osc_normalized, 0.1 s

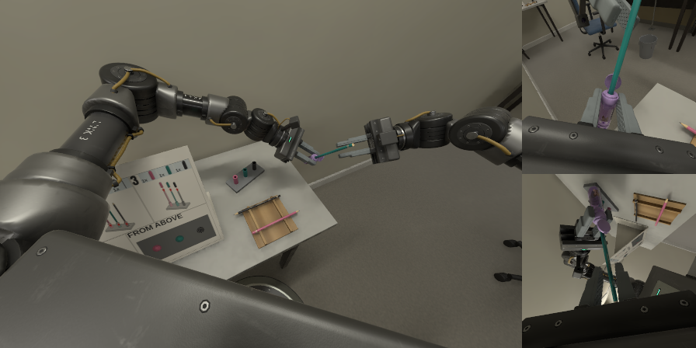R 517 -112 215, -26 92 -29, -73 -38 -56, 20. L 548 -51 135, 1 -89 -46, -92 18 -35, 23. Base. Head 14 52. Camera 123 18 549, 60 15 -78, 25 -97 0

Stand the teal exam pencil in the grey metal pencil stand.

[0.006, 0.034, -0.032, 0.138, 0.061, 0.092, 0.63, 0.000, 0.000, 0.000, 0.000, 0.000, 0.000, 1.00, 0.000, 0.000, 0.000, 0.000, 0.000]
